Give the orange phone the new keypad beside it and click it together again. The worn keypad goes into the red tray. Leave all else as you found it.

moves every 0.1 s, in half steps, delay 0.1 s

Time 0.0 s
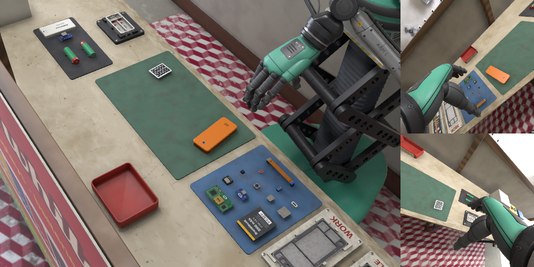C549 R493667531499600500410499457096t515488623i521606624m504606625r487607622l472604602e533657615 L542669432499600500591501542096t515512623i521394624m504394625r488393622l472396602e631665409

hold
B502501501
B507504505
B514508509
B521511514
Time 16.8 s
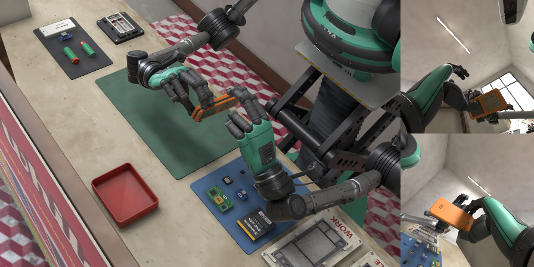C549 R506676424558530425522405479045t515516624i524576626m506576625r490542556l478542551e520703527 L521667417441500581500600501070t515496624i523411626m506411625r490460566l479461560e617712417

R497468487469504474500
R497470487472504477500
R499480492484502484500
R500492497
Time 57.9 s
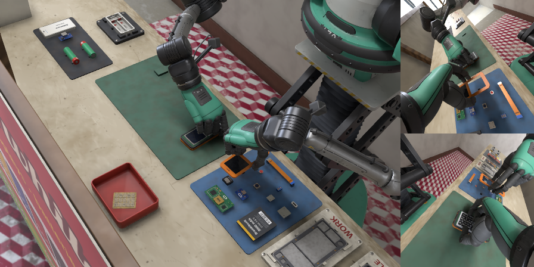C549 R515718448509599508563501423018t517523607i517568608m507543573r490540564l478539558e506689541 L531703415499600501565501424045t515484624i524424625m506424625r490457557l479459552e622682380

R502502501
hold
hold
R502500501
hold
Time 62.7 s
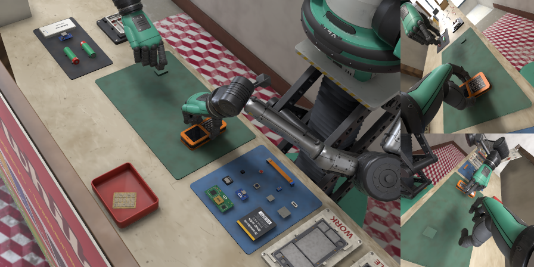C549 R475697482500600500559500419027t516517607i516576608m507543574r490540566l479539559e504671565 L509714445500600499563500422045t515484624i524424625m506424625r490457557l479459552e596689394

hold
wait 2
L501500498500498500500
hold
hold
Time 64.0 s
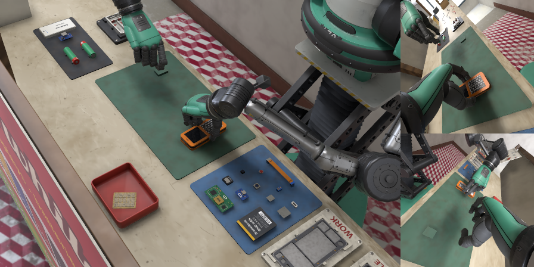C549 R475697482500600500559500419027t516517607i516576608m507543574r490540566l479539559e504671565 L509715445500600499564500423046t515484624i524423625m507423625r490457557l479459552e597690394

Lt500502500i500498500m500498500
Lt500502500i500498500m500497500
Lt500503500i500497500m500497500
Li500496500m500496500r500500502l500501502
Lr500500503l501502503
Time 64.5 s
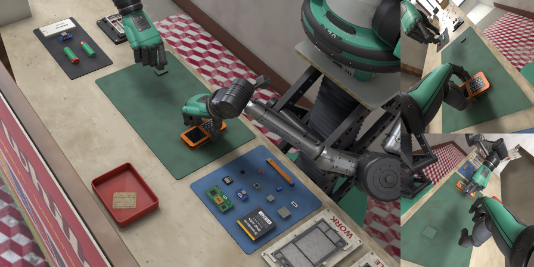C549 R475697482500600500559500419027t516517607i516576608m507543574r490540566l479539559e504671565 L509715445500600499564500423052t515487624i524420626m507420625r490457557l479459552e597690394

Lr500500504l501503503
Lr500502505l501502503
L499492502r500502504l500500502
L497480503r500502503l500500502
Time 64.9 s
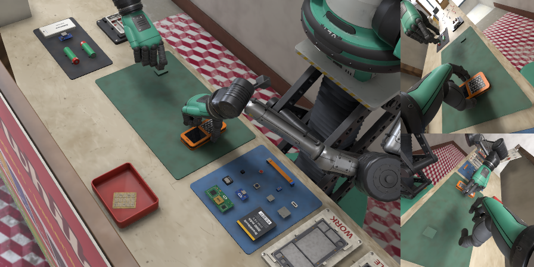C549 R475697482500600500559500419027t516517607i516576608m507543574r490540566l479539559e504671565 L509715445500600499564500423055t515488624i524418625m507418625r490459562l479462556e597690394

L489476509r500500502
L478482520r500500502l500500502
L470492527
L467500530501500498500
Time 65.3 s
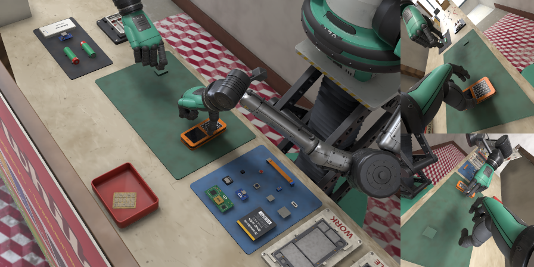C549 R475697482500600500559500419027t516517607i516576608m507543574r490540566l479539559e504671565 L506711448500600499564500423056t515489624i524418625m507418625r490460565l479462558e593688395

L475502524
L488500511
hold
hold
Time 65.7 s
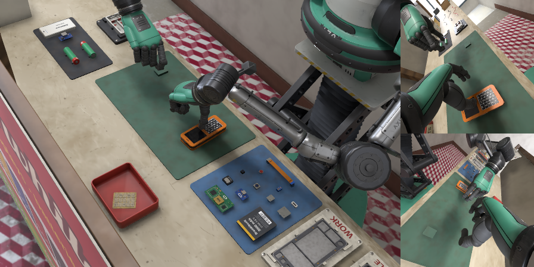C549 R475697482500600500559500419027t516517607i516576608m507543574r490540566l479539559e504671565 L501711452501600500564499423056t515489624i524418625m507418625r490460566l479461559e588687399

hold
L500500500
hold
L500502500
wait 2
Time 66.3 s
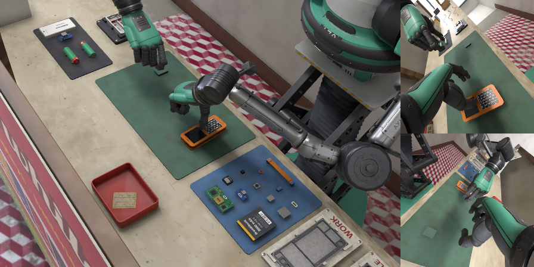C549 R475697482500600500559500419027t516517607i516576608m507543574r490540566l479539559e504671565 L501711452500600500564500423056t515489624i524418625m507418625r490460566l479461559e588688399

hold
L500502500
L500504500
L500508500
L502510501
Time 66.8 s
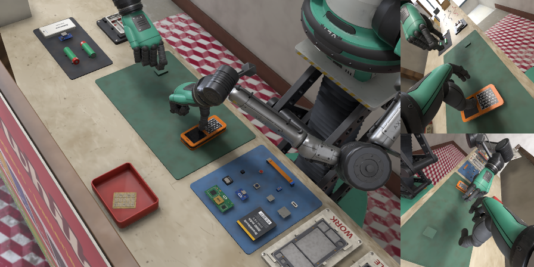C549 R475697482500600500559500419027t516517607i516576608m507543574r490540566l479539559e504671565 L501712452500600500564500423056t515489624i524418625m507418625r490460566l479461559e588688399

L503514500
L503518500
L501522498
R498500499 L501524498t501500501
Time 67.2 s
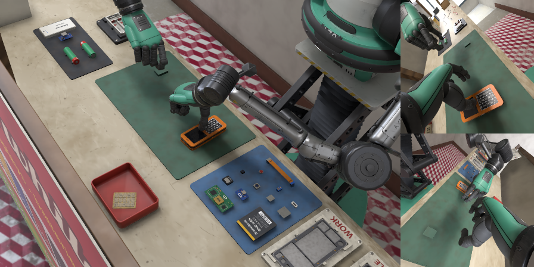C549 R476697482500600500559500419027t516517607i516576608m507543574r490540566l479539559e504671565 L501713452500600499564499423056t514489624i524418625m507418625r490460566l479461559e588688399

L503528500t502499501
L504530498
L503532497
L503534497
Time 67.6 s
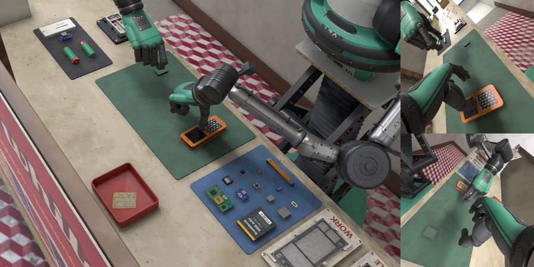C549 R476697482500600500559500419027t516517607i516576608m507543574r490540566l479539559e504671565 L501713452501600498564498423057t514489624i524418625m507418625r490460566l479461559e587688399

hold
Lt503498501
hold
Lt504498501
hold
L503522497
L503514497t504497502
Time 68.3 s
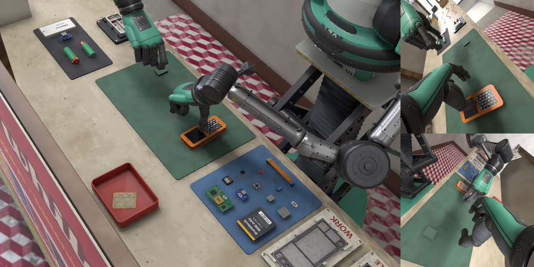C549 R476697482500600500559500419027t516517607i516576608m507543574r490540566l479539559e504671565 L501713452501600497564497423056t514489624i524418625m507418625r490460566l479461559e587688399

L501506498
L501498498t504498501
L503494500
L504490498
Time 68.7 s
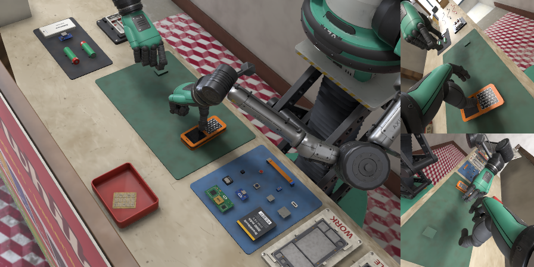C549 R475697482500600500559500419027t516517607i516576608m507543574r490540566l479539559e504671565 L501712452501600499564498423054t517487626i524418625m507418625r490460566l479461559e587688399

L517492486500500500500t498501499
L529498472498500499500t497502499
L533502467497500497500
L530502470497500497500
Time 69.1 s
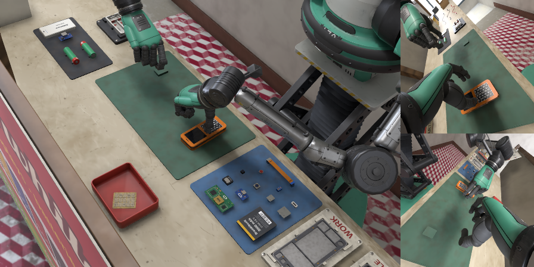C549 R475697482500600500559500419027t516517607i516576608m507543574r490540566l479539559e504671565 L505711448501600498564498423055t516488625i524418625m507418625r490460566l479461559e590688397

L520502483
hold
hold
hold
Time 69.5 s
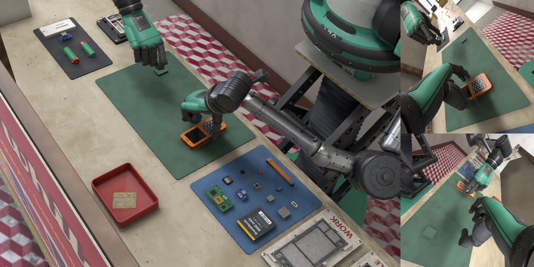C549 R475697482500600500559500419027t516517607i516576608m507543574r490540566l479539559e504671565 L509712445502600497564497423056t515489625i524418625m507418625r490460566l479461559e594688394

L500510500495500496500t500498500i499501500m500501500
L502518501492500494500t500493500i499504500m500504500r500500499l500499499
L502520501494500495500t500498500i500502500m500501500r499500500l500500501
L500514500495500496500t500501500
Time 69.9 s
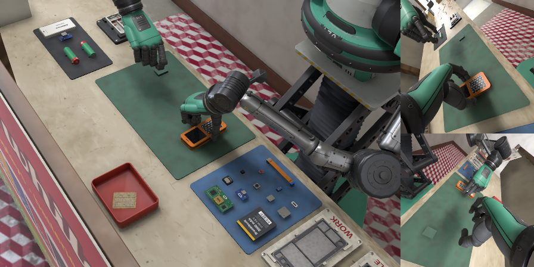C549 R475697482500600500559500419027t516517607i516576608m507543574r490540566l479539559e504671565 L509714445505600494563492423050t515485625i523420626m507420625r490460565l478461559e593688394

L500508500i500499500r500500501
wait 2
Lt500497500i500503500m500503500
Lt500495500i500505500m500505500
Li500505500
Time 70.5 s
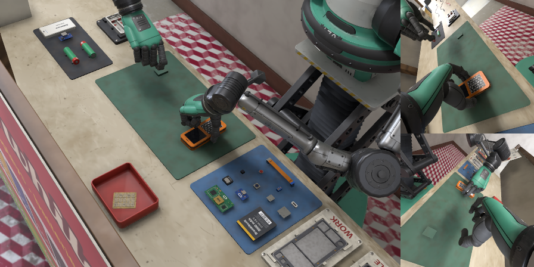C549 R475697482500600500559500419027t516517607i516576608m507543574r490540566l479539559e504671565 L509716445506600492563490423052t515487625i523420626m507419625r490460566l478461560e593688395

Lt500495500i500499500m500505500
Lt500497500i500501500m500501500r500500499l501499499
Lt500495499i500503499m500502499r500500497l501499498
Lt500494499m500503499l501500497
L500498500r500500497l500500497
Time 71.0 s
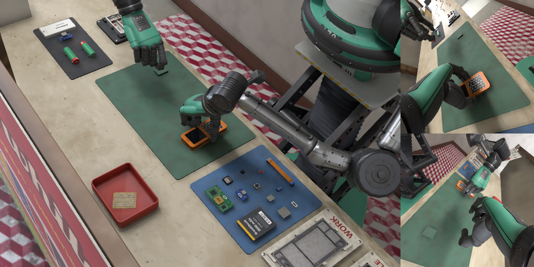C549 R475697482500600500559500419027t516517607i516576608m507543574r490540566l479539559e504671565 L509716445506600492563490423046t515484625i524423625m507422625r490460565l479461558e593688395

L500496500i500503500r500500497
L500494500
L502492501r500499498l500499498
hold
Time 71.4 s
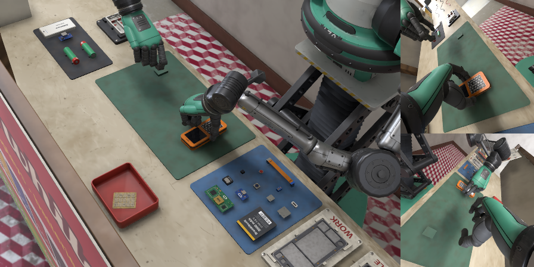C549 R475697482500600500559500419027t516517607i516576608m507543574r490540566l479539559e504671565 L509715445506600492563490423046t515484624i524423625m507423625r490460562l479461556e592688395

hold
hold
L500502500
L500506500
hold
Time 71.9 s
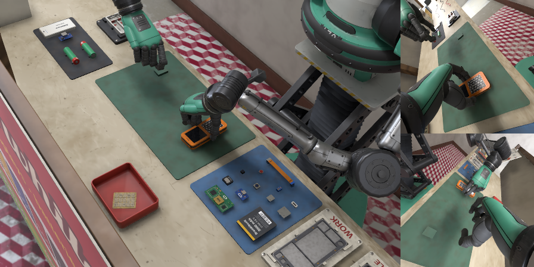C549 R475697482500600500559500419027t516517607i516576608m507543574r490540566l479539559e504671565 L509715445506600492563490423046t515484624i524423625m507423625r490459561l478460554e592688395

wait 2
Lt500497500i500501500m500502500
L500498500t499500500i500501500m500501500
Lt500501500i500499500m500499500
Lt500502500i500498500m500498500
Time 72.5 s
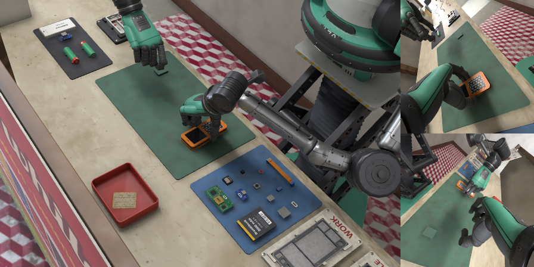C549 R475697482500600500559500419027t516517607i516576608m507543574r490540566l479539559e504671565 L509715445506600492563490423047t515485625i524422625m507422625r490459561l478460554e593688395

Lt500502500i500497500m500497500
Lt500503500i500497500m500497500
Lt500503500i500496500m500497500r500500501l500500501
Lr500500502l500500502
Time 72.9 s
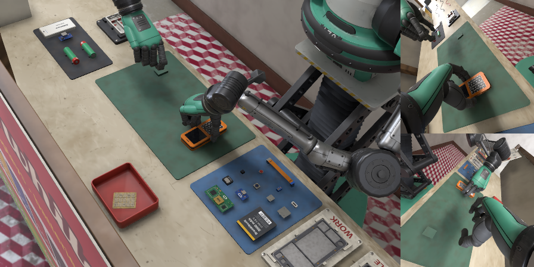C549 R475697482500600500559500419027t516517607i516576608m507543574r490540566l479539559e504671565 L509715445506600492563490423053t515487625i524419625m507419625r490459561l478460554e592688395

Lr500501503l500500503
Lr500501503l500500502
L501490498r500501503l500500502
L501472498
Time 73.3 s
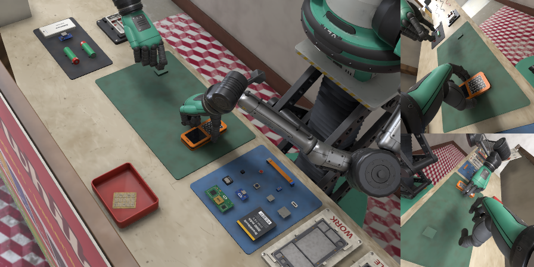C549 R475697482500600500559500419027t516517607i516576608m507543574r490540566l479539559e504671565 L509715445506600492563490423056t515489625i524417625m507418625r490460564l478460557e592688395

L505456488502502501500r500500502
L511450475503502503500l501501502
L522448455505504504500
L528448435506504505500l500501501
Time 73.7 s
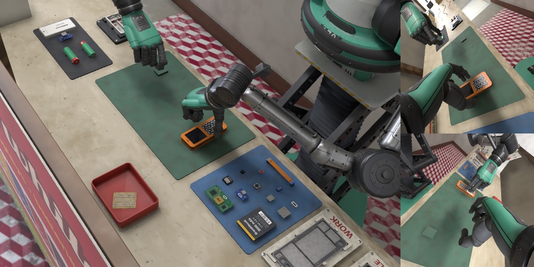C549 R475697482500600500559500419027t516517607i516576608m507543574r490540566l479539559e504671565 L510706441505600494563492422056t515489625i524417625m507418625r490460566l479460559e593686393

L534448422509506505500
L537448419509506505500
L530458436506504505500
L514480467l501500500
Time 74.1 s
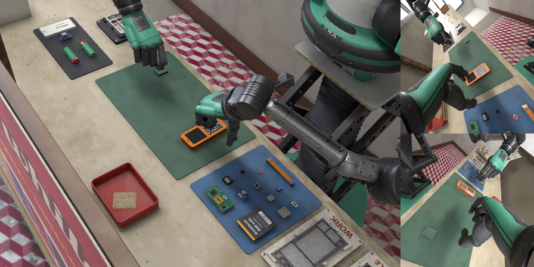C549 R475697482500600500559500419027t516517607i516576608m507543574r490540566l479539559e504671565 L517695426500600499560499420056t515489625i524417625m507418625r490460566l478461560e601683385

L502496494501502498500
hold
hold
hold
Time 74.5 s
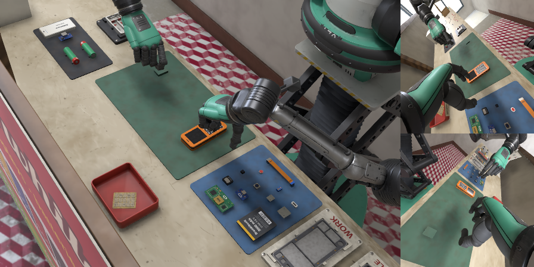C549 R475697482500600500559500419027t516517607i516576608m507543574r490540566l479539559e504671565 L518694424500600500559500419056t515489625i524417625m507418625r490460566l479461560e603682384

hold
hold
hold
hold
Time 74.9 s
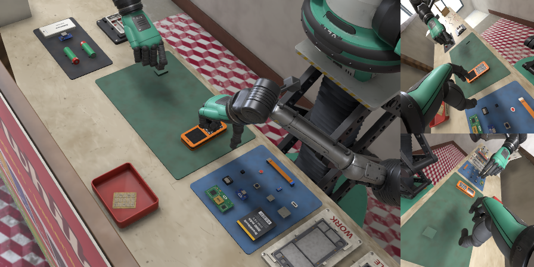C549 R475697482500600500559500419027t516517607i516576608m507543574r490540566l479539559e504671565 L518694424500600500559500419056t515489625i524417625m507418625r490460566l479461560e603682384

hold
hold
hold
hold
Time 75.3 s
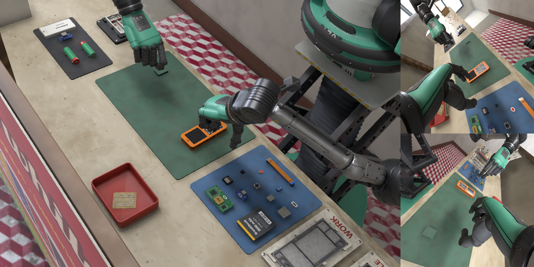C549 R475697482500600500559500419027t516517607i516576608m507543574r490540566l479539559e504671565 L518694424500600500559500419056t515489625i524417625m507418625r490460566l479461560e603682384

done
